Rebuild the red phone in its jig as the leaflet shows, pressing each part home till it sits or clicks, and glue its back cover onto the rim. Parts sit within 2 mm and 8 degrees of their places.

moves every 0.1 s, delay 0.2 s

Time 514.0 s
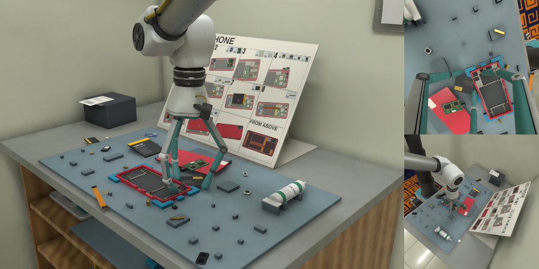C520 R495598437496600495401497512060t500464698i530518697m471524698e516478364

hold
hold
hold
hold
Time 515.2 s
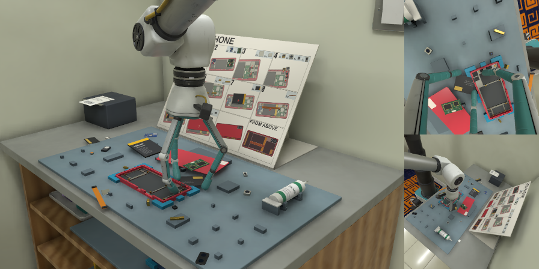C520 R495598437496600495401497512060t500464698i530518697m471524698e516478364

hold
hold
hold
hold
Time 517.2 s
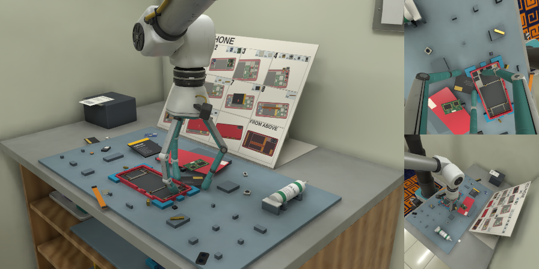C520 R495598437496600495401497512060t500464698i530518697m471524698e516478364

hold
hold
hold
hold
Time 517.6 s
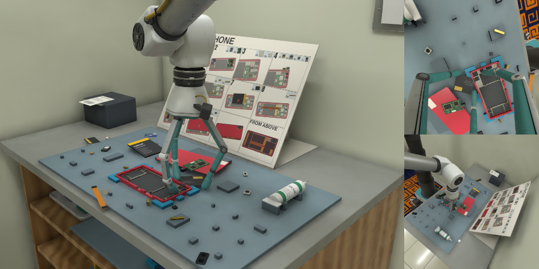C520 R495598437496600495401497512060t500464698i530518697m471524698e516478364

hold
hold
hold
hold
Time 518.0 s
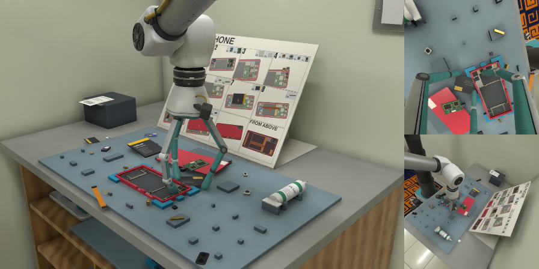C520 R495598437496600495401497512060t500464698i530518697m471524698e516478364

hold
hold
hold
hold
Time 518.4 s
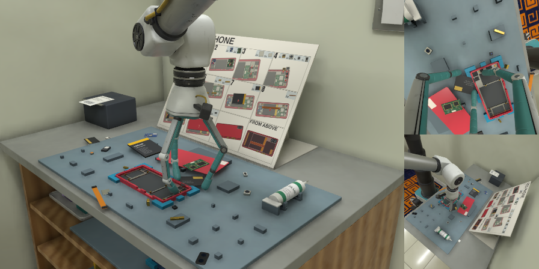C520 R495598437496600495401497512060t500464698i530518697m471524698e516478364

hold
hold
hold
hold
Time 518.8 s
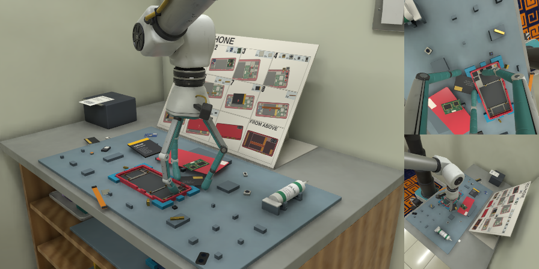C520 R495598437496600495401497512060t500464698i530518697m471524698e516478364

hold
hold
hold
hold
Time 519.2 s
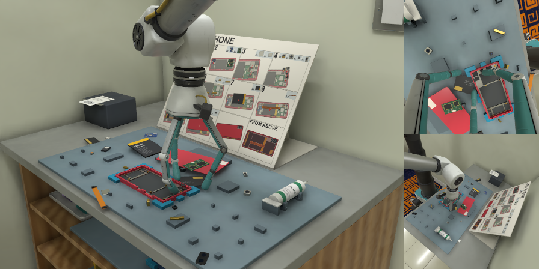C520 R495598437496600495401497512060t500464698i531518697m471524698e516478364

hold
hold
hold
hold
